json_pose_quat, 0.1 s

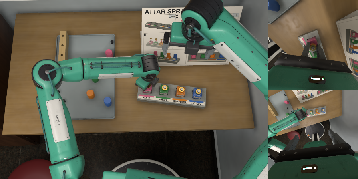R 489 -46 562, 0 1 -100, 0 -100 -1, 110. L 550 53 85, 0 0 -100, 85 -53 0, 25. Base. Camera 101 60 1344, 32 3 -95, 11 -99 0
{"right": {"position": [0.489, -0.046, 0.562], "rotation": [0.003, -1.000, 0.000, -0.002], "gripper": 0.110}, "left": {"position": [0.550, 0.053, 0.085], "rotation": [0.001, 0.874, 0.486, 0.002], "gripper": 0.025}, "base": [0.000, 0.000, 0.000]}

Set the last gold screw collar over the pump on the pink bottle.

{"left": {"position": [0.553, 0.051, 0.082], "rotation": [0.001, 0.968, 0.252, 0.001], "gripper": 0.014}}
